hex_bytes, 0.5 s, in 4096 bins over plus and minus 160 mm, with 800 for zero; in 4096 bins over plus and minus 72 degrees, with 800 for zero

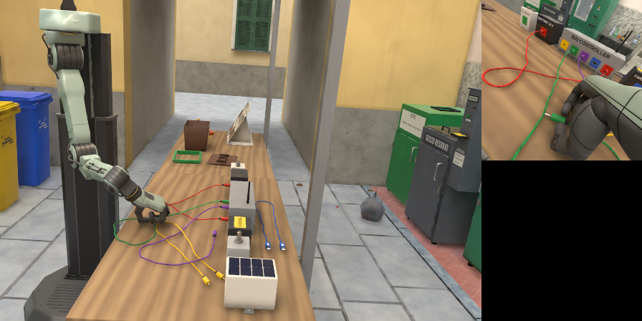R -294 693 1367, -5 97 24, 95 -3 31, 10, tips 22 36 129, 23 77 131, 8 52 90, -14 48 80. Base. Camera 697, 2 29 96, 100 -7 0

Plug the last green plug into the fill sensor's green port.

7EE7FE8557FD8057FFF3C80B83480B80D7CE801800800800800800800800800800
